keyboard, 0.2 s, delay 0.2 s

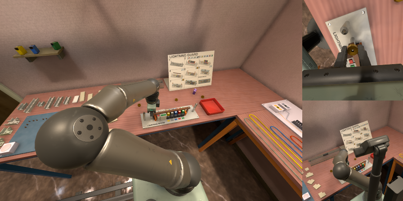R 4 545 373, 0 100 0, 2 0 100, 24. Base. Head -12 49. Camera 632, 0 75 66, 100 0 0

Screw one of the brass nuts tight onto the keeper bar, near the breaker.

> a1 e7 x24
